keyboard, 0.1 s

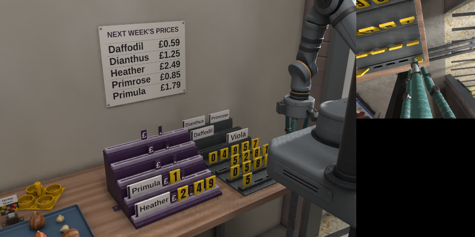R 406 533 1053, -1 100 0, 48 0 88, 30. Base. Camera 623, -1 36 93, 100 2 0

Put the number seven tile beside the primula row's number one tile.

> d1 f1
